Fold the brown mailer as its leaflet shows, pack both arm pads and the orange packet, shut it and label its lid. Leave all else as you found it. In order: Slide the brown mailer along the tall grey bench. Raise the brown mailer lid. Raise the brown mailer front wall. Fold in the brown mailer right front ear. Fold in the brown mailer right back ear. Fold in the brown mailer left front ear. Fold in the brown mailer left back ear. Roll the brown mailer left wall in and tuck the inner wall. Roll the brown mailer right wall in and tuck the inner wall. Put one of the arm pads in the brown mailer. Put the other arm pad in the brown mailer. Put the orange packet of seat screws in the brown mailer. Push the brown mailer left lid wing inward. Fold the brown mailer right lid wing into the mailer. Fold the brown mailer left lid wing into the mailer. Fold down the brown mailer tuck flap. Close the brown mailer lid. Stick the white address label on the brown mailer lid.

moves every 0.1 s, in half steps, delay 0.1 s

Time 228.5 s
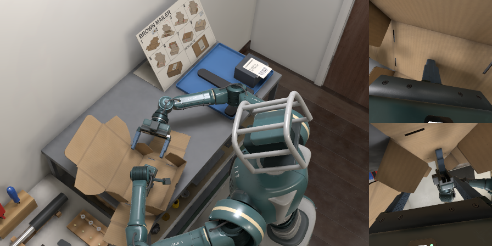C554 R468895499466524409593496464110e561880563 L472919477512594532465535413000e468867384

hold
hold
R500514503
R502524504
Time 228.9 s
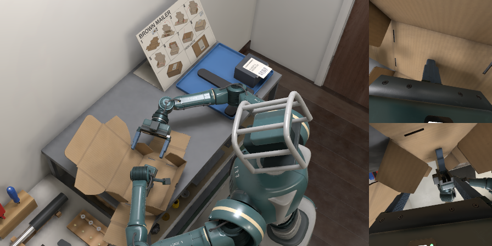C554 R468895499465524409593496463110e561881563 L472919477512594533465535413000e468867384

R510524500498500499500
R519514495
R529510490498498496500
R533512488
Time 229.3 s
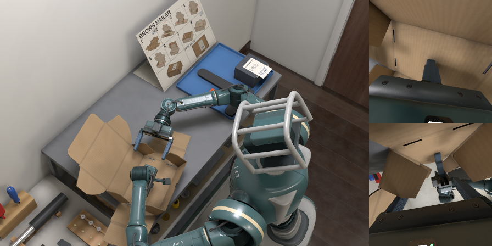C554 R471897499465524409593497463110e563882563 L472919477512594533465535413000e468867384

R535516485498500490500
R535518485497500487500
R533522485496498486500
R527524489 L500518500
